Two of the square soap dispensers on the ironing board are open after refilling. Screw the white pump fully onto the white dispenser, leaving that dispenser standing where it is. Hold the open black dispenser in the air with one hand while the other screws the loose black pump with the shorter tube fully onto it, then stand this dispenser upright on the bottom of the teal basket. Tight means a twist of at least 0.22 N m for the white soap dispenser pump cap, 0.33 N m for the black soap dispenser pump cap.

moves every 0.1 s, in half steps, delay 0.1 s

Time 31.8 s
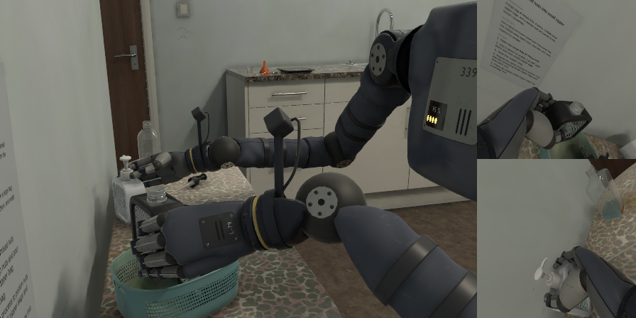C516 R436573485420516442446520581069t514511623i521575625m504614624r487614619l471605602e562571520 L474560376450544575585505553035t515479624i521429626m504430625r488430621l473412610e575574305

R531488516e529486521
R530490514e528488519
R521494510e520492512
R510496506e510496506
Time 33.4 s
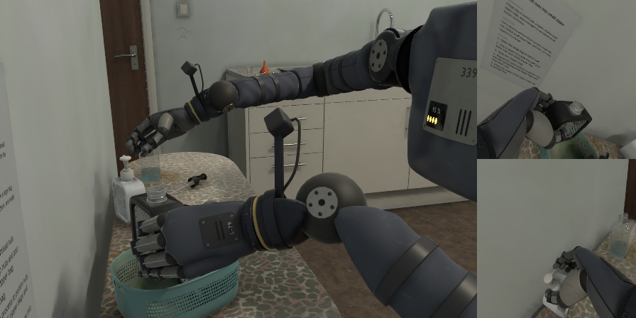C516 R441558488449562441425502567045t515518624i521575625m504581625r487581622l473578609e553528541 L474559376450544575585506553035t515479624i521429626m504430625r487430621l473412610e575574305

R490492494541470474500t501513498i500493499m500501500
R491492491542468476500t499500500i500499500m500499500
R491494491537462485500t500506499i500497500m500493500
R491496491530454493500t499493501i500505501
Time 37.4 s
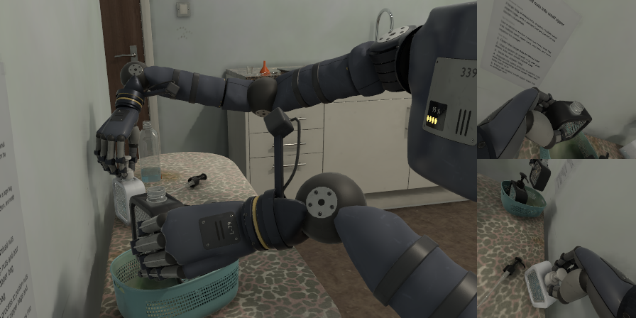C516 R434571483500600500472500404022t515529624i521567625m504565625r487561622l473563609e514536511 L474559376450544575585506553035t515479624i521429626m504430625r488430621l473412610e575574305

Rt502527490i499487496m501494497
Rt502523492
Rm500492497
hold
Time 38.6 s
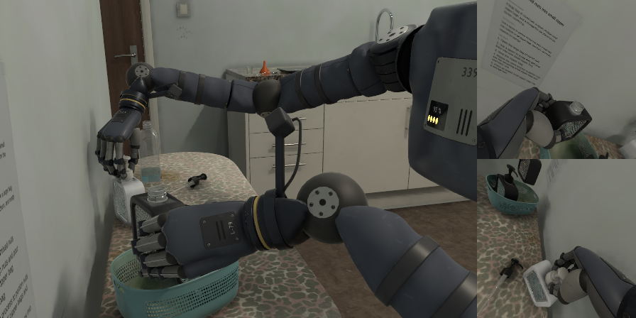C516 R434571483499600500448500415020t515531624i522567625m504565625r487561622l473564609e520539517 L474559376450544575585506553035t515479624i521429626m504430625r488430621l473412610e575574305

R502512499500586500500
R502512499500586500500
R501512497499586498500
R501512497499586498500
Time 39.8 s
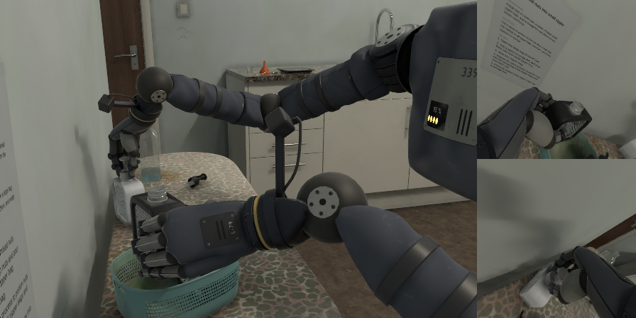C516 R434571482499600499437500577020t514531624i522567625m504565625r487561622l473564609e515546506 L474559375450544575585506553035t515479624i521429626m504430625r488430621l473412610e575574305

R500512500501520497500
hold
hold
R500502500t504524491i498486496m500492497
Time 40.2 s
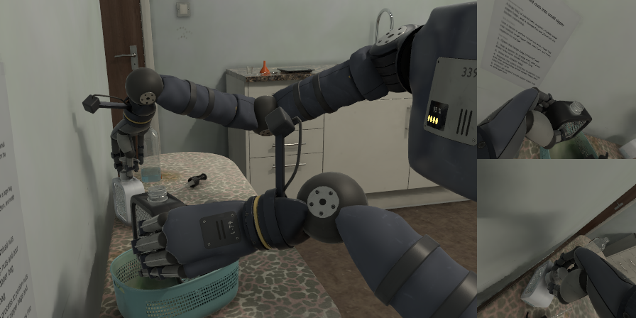C516 R434571482500600500444500583020t516531624i522567625m504565625r487561622l473564609e514546504 L474559376450544575585506553035t515479624i521429626m504430625r488430621l473412610e575574305

Rt501508498i499495499m500497499
Rt500499500i500501500m500501500r500501500l500501500
R500494500t500498500i501502500m500502500r500503500l500503500
R500460500502500499500t500498500i501503500m500503500r500504500l500504500
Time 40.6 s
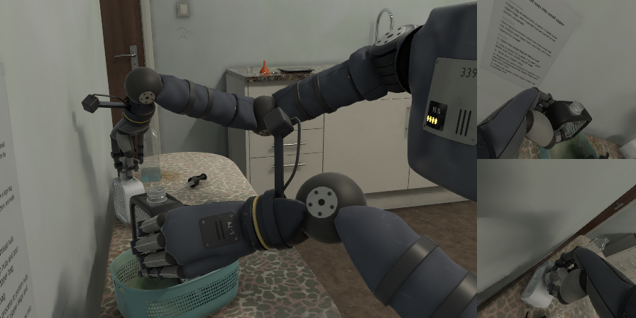C516 R434571482500600500444500583025t516528624i522569625m504567625r487562622l473565609e513546503 L474559376450544575585506553035t515479624i521429626m504430625r488430621l473412610e575574305

R499426503502494499500t500497500i500504500m500504500r500505500l500505500
R501430502500466500500t500490500i500507500m500508500r500510500l500511500
R501456502500434500500i499504500r500510500
R502480504500410500500
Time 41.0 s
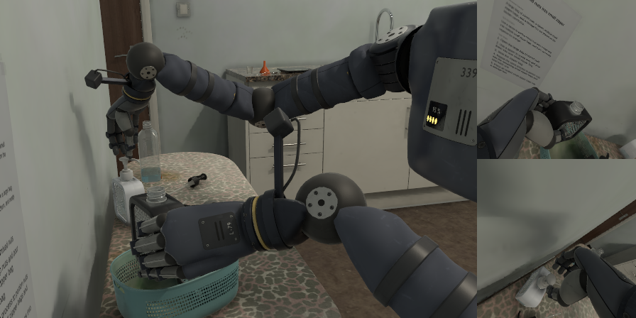C516 R434557482501600501419500559040t515520624i522575625m504575625r487574622l473577609e514541508 L474559376450544575585506553035t515479624i521429626m504430625r488430621l473412610e575574305

R502494504500398500500e552488570
R503500501500396500500
R502500499498396501500
R501500502498394501500
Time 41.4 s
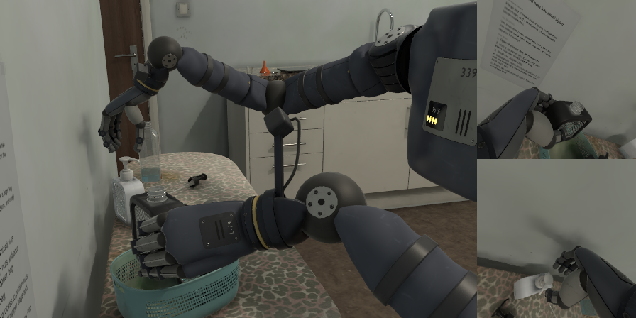C516 R435557483501600502401501485042t515518624i521575625m504575625r487575622l473577609e523538520 L474559376450544575585506553035t515479624i521429626m504430625r488430621l473412610e575574305

R501500502498394501500
R501500502498394501500
R499500503498394501500
R498500501497394499500
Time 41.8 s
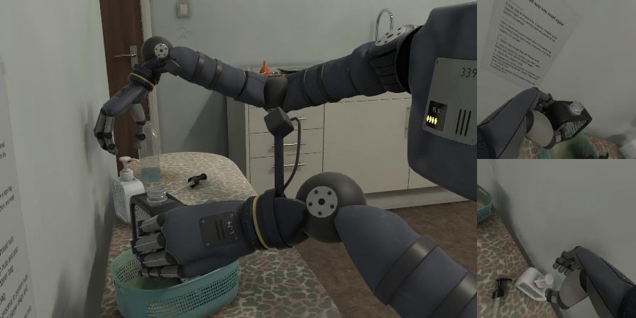C516 R435557483499600501434501425042t515518624i521575625m504575625r487575622l473577609e520536518 L474559376450544575585506553035t515479624i521429626m504430625r488430621l473412610e575574305

R500502500500396500500
R499504498501408502500
R500506500500420500500
R501518502500436500500
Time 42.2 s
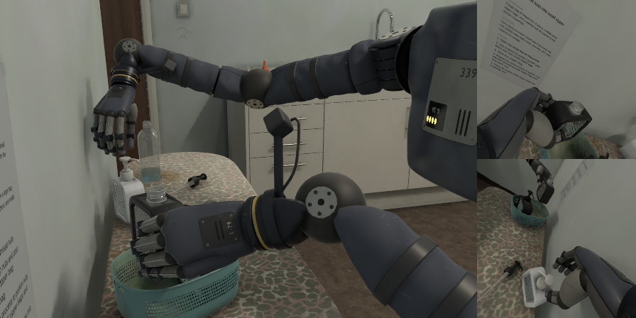C516 R434558483499600499504499400042t515518624i521575625m504575625r487575622l473577609e507527503 L474559376450544575585506553035t515479624i521429626m504430625r488430621l473412610e575574305

R500544500500466500500
R501562502502490499500
R500554504
R498534501
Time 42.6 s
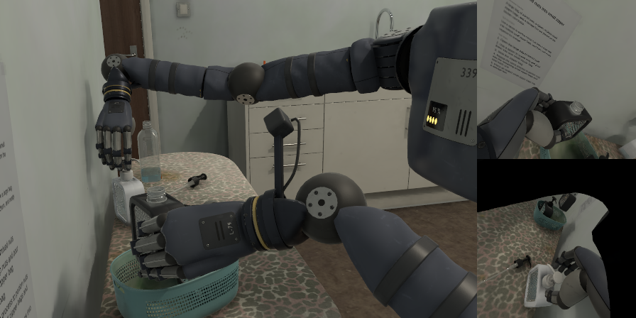C516 R435568483500600499514499401042t515518624i521575625m504575625r487575622l473577609e504527498 L474559376450544575585505553035t515479624i521429626m504430625r488430621l473412610e575574305

R499518498
hold
hold
R501500502
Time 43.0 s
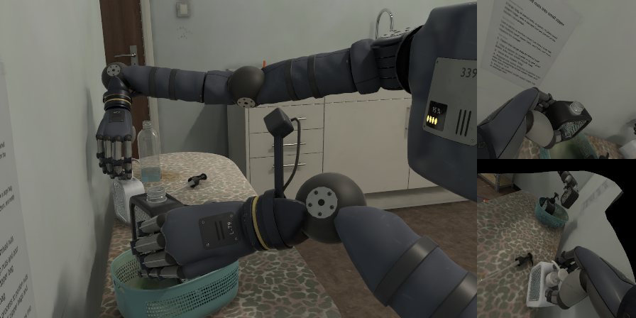C516 R434571483500600500513500401042t515518624i521575625m504575625r487575622l473577609e504528497 L474559376450544575585506553035t515479624i521429626m504430625r488430621l473412610e575574305

hold
hold
R497498499t500505500i500496500m500495500r500495500l500495500
hold
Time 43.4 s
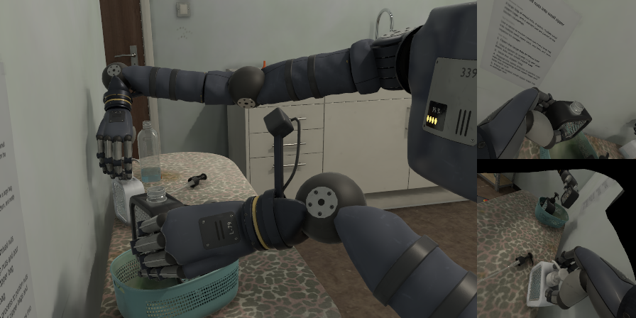C516 R434571483500600500513500401040t515519624i521574625m504574625r487574622l473576609e504528497 L474559376450544575585506553035t515479624i521429626m504430625r488430621l473412610e575574305

Ri500496500m500495500r500495500l500495500
R500500500t499503500i500496500m500495500r500495500l500495500
Rt499503500i500496500m500495500r500495500l500495500
Ri500496500m500495500r500495500l500495500
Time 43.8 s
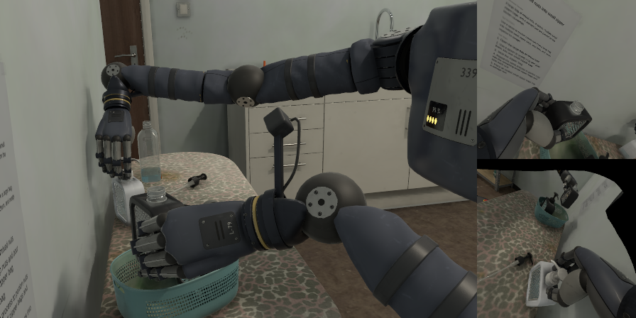C516 R434571483500600500513500401029t515524624i521569625m504567625r487567622l473569609e504528497 L474559376450544575585506553035t515479624i521429626m504430625r488430621l473412610e575574305

Rt500503500i500496500m500495500r500495500l500495500
Rt500503500i500496500m500495500r500495500l500495500
Rt500504500i500501500m500501500r500494500l500495500
Rt501511498i499495499m501497499r500498500l500498500
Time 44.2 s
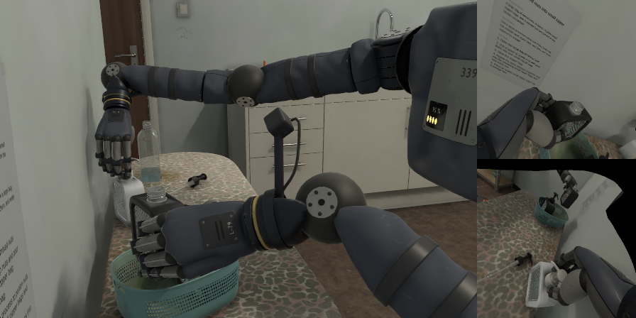C516 R434571483500600500513500401024t515527624i521567625m504565626r487560622l473562609e504528497 L474559376450544575585506553035t515479624i521429626m504430625r488430621l473412610e575574305

Rt502524492i499488496m501493497
Rt504532487i499481493m501488495
Rt503530487
Rt502524492i499483495m500489496r500498500l500498500
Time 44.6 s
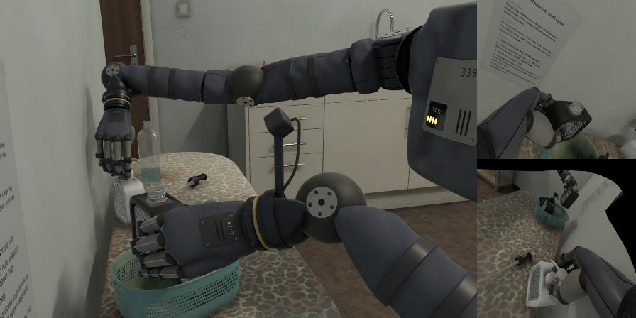C516 R434571483500600500513500401020t515530624i521566625m504565625r487560622l473562609e504528497 L474559376450544575585506553035t515479624i521429626m504430625r488430621l473412610e575574305

Rt502520493i499485496
R500506500
R500510500t502521493
R500514500t502523492i500484495
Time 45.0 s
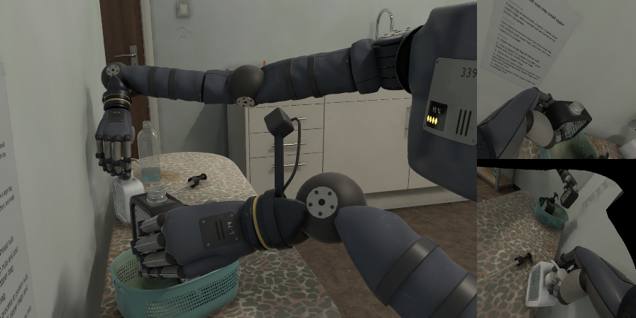C516 R434571483499600499513500401020t515529624i521565625m503564625r487558622l473560609e504528497 L474559376450544575585506553035t515479624i521429626m504430625r488430621l473412610e575574305

R498514501502506499500t502527490i500483494
R499514503502536499500t503530488i499481494m501489496
R499512503500570500500t503532486i498481493m501488495
R502512504499586498500t503531487
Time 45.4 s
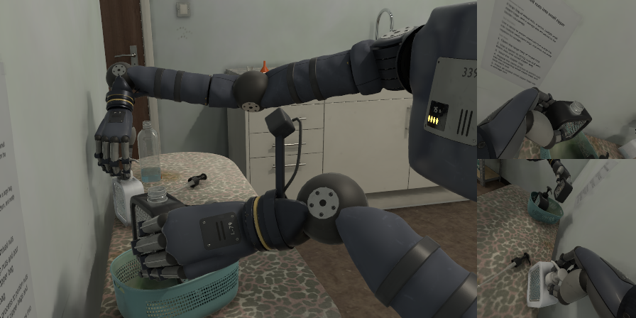C516 R434571483499600501479500402020t515530624i521565625m503564625r487558622l473560609e510536505 L474559375450544575585506553035t515479624i521429626m504430625r488430621l473412610e575574305

R502510504499588498500
R501510502499588498500
R501512502497590499500
R503510501497590499500
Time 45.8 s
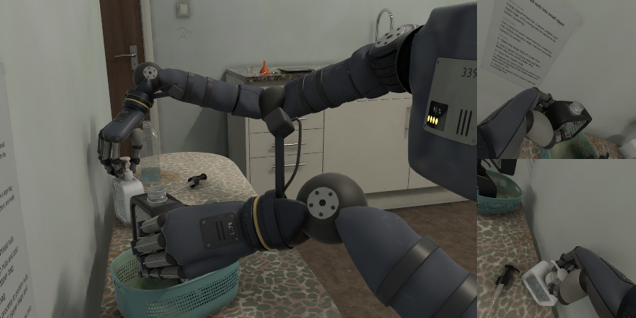C516 R434571483500600500423500436020t515530624i521566625m503564625r487558622l473560609e523543518 L474559375450544575585506553035t515479624i521429626m504430625r488430621l473412610e575574305

R503510501499588498500 L498500501
R503512501499588498500
R502512499500588500500
R502512499501588497500
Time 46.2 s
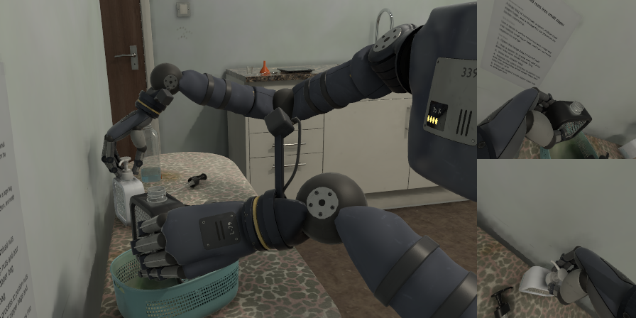C516 R434571483499600499401499487020t515530624i521566625m503564625r487558622l473560609e528545521 L474559375450544575585506553035t515479624i521429626m504430625r488430621l473412610e575574305

R500512500501588497500
R500514500499590498500
R502514499499590498500
R502512499501590497500
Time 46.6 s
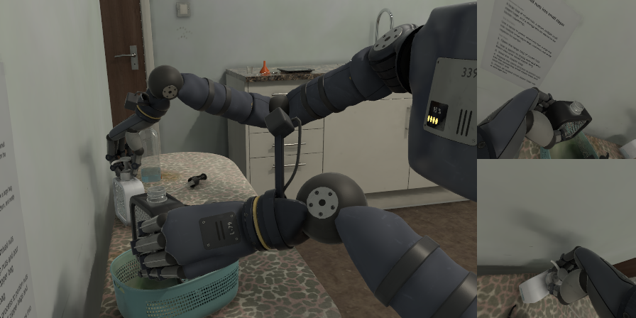C516 R434571483499600498414500551020t515530624i521566625m503564625r487558622l473560609e521549512 L474559375450544575585506553035t515479624i521429626m504430625r488430621l473412610e575574305

R500512500501582497500
R502512499501552497500
R502512499501520497500
hold
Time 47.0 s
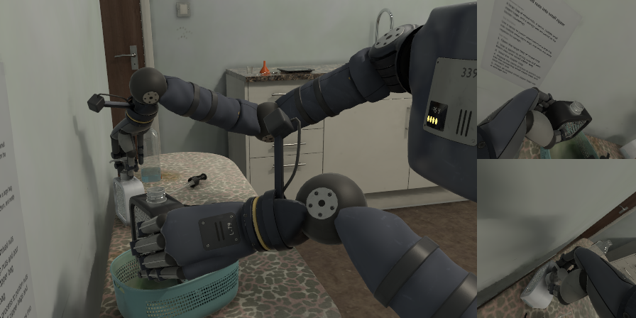C516 R434571483499600499440500580020t515530624i521566625m503564625r487558622l473560609e515550503 L474559375450544575585506553035t515479624i521429626m504430625r488430621l473412610e575574305

hold
R500502500t502523492i500485495m501490497
R502502499t500508498i500495499m500497499
R502502499t500499500i500501500m500501500r500501500l500501500
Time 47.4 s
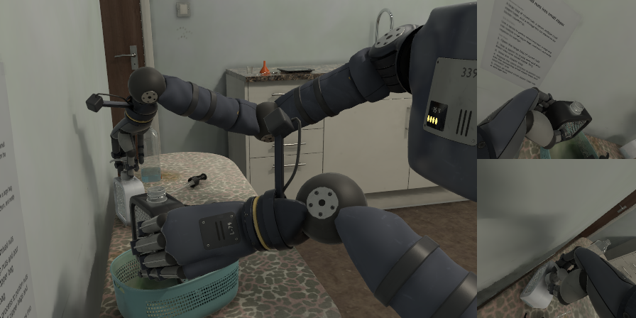C516 R434571483499600499440500580021t515529624i522566625m503564626r487558622l473560609e515550503 L474560375450544575585505553035t515479624i521429626m504430625r488430621l473412610e575574305

R502494499t500498500i499502500m500502500r500503500l500503500
R502460499501500497500t500497500i499503500m500503500r500504500l500504500
R500426500501494497500t500497500i500504500m500504500r500505500l500505500
R499428498502468499500t500491500i500508500m500509500r500515500l500512501
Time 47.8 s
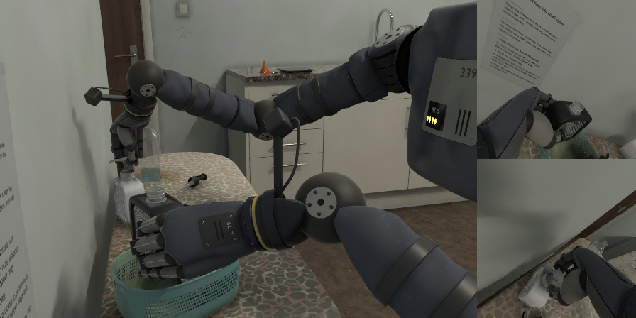C516 R434561483501600500436501577030t514525624i521571626m503569626r487564622l473566609e513546502 L474559375450544575585505553035t515479624i521429626m504430625r488430621l473412610e575574305

R502452499500438500500i500506500m501507500l500512500
R502478504499416498500i500503500l500510500
R502494504499402498500
R502500499500396500500e544488558
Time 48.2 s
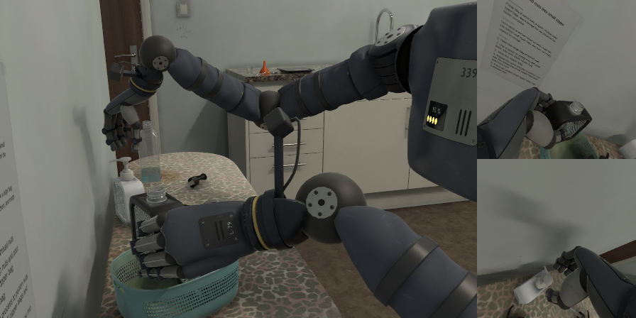C516 R435557483502600501405502532042t514518624i521575626m504575626r487576622l472578610e519544512 L474559376450544575585506553035t515479624i521429626m504430625r488430621l473412610e575574305

R502500499498396501500
R501500502498396501500
R501500502498396501500
R499500503498396501500
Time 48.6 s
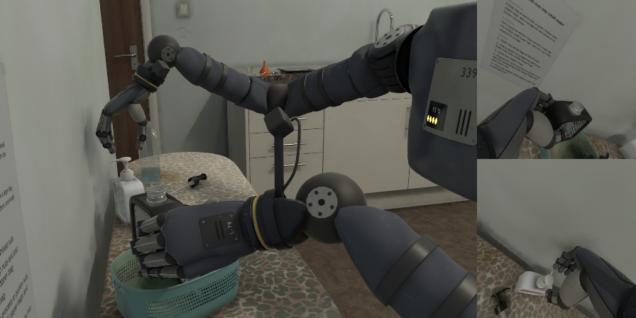C516 R435557483501600502410502456042t514518624i521575626m504575626r487576622l473578610e523540519 L474559376450544575585506553035t515479624i521429626m504430625r488430621l473412610e575574305

R498500501498396501500
R500500500498398501500
R500502500498398501500
R500506500500404500500
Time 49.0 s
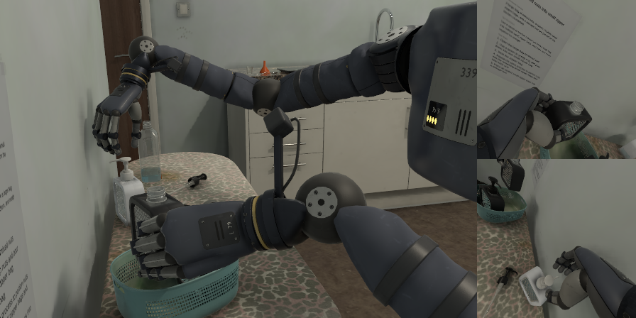C516 R435557483500600501466501406042t514518624i521575626m504575626r487576622l472578610e513535510 L474559376450544575585506553035t515479624i521429626m504430625r488430621l473412610e575574305

R500510500500414500500
R500530500500442500500
R501554502501476502500
R502560504
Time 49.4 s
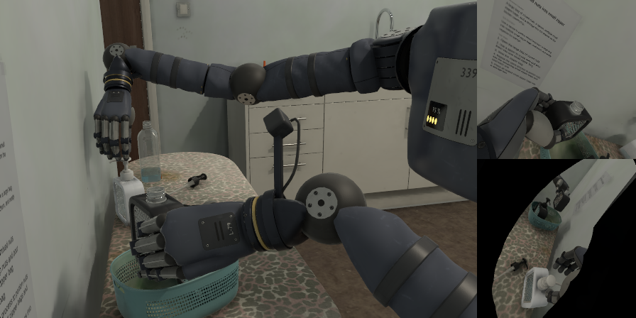C516 R435564483499600500510500400042t514518624i521575626m504575626r487576622l472578610e505528499 L474560375450544575585505553035t515479624i521429626m504430625r488430621l473412610e575574305

R500546504
R500526500
R499512498
R500504500
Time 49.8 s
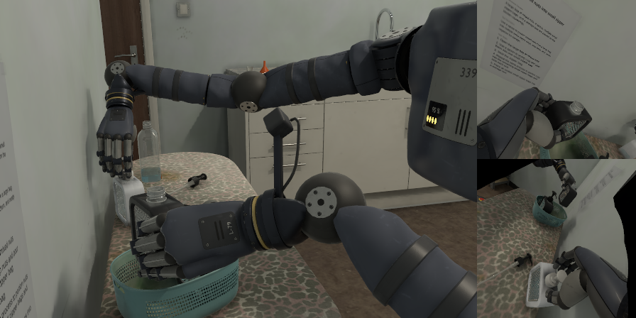C516 R435570483499600500509501400042t514518624i521575626m504575626r487576622l472578610e506531499 L474559375450544575585505553035t515479624i521429626m504430625r488430621l473412610e575574305

hold
hold
hold
R498500501501500497500t501501501i500498500m500497500r500498500
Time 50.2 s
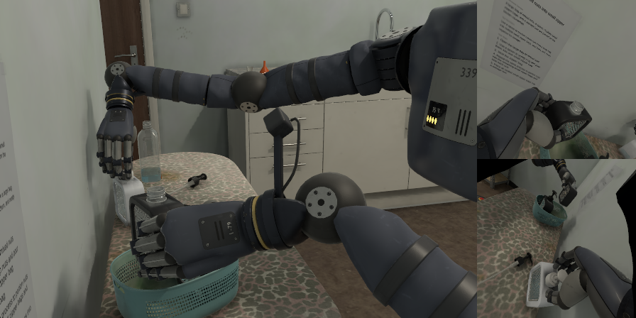C516 R435571483499600500509501400042t514518624i521575626m504575626r487576622l472578610e506531499 L474559375450544575585506553035t515479624i521429626m504430625r488430621l473412610e575574305

R496500502t501505501i500494500m500494500r500495500l500497500
R496500500499500498500m500494500r500495500
Rt500505500i500494500m500494500r500495500l500497500 Lt503466488r499505499
Rt500505500i500494500m500494500r500495500l500497500
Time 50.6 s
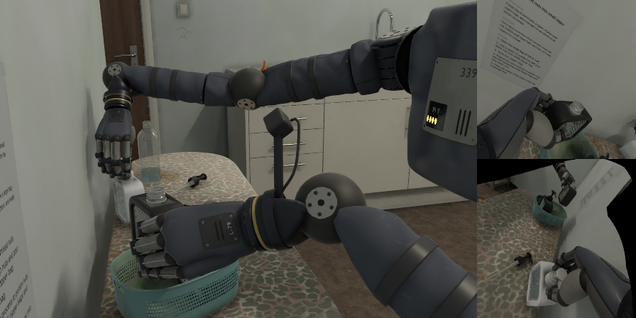C516 R434571483500600500509500400031t515523625i521569626m504568626r487570622l472575610e504529497 L474560375450544575585506553035t515479624i521429626m504430625r488430621l473412610e575574305

Rt500505500i500494500m500494500r500494500l500496500
Rt500505500i500500499m500494500r500494500l500496500
Rt500502499i500498499m500498499r500494500l500495500
Rt501514496i500491498m500496498r500493500l500489500
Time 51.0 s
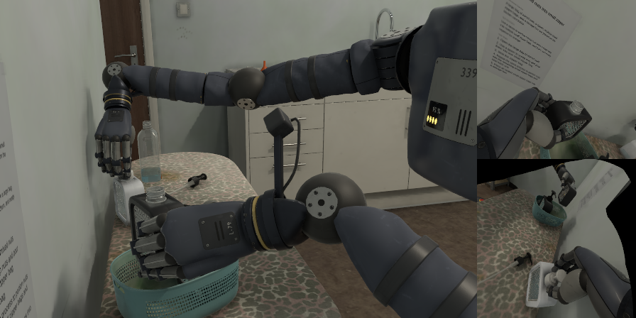C516 R434571483500600500509500400024t515526625i521567625m504563626r487563622l472570610e504529497 L474559375450544575585506553035t515479624i521429626m504430625r487431621l472412610e575574305

Rt502524492i500485496m500493496
Rt502522493i499487496
Rt502524492i499486496m501492497
Ri499485495
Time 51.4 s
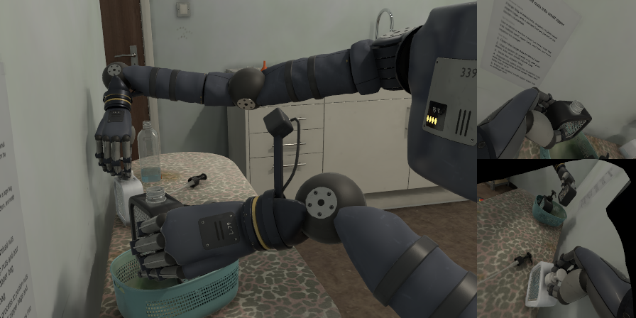C516 R434571483500600500509500400020t516529624i521565625m503563625r487558622l472561610e504529497 L474559375450544575585506553035t515479624i521429626m504430625r487431621l472412610e575574305

Rt502525491
Ri499484495
Rt502525491
Rt502526490i499483494m500491496
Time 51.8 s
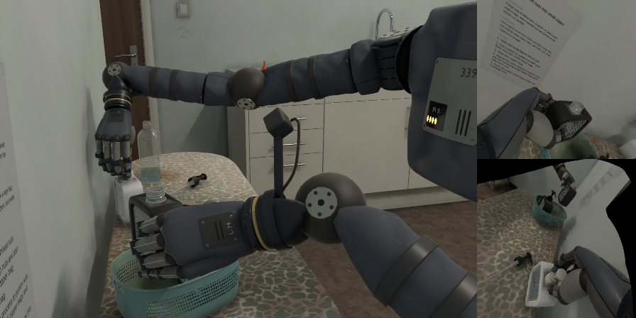C516 R434571483500600500509500400020t516529624i521565626m504564626r487558622l472560610e504529497 L474559375450544575585506553035t515479624i521429626m504430625r487431621l472412610e575574305

R502510499t502527490
R502522499i499482494m501490496
R500532500t503529488i499482494 Lt501466489r501505499
R500538500t503533486i499480493m501490496
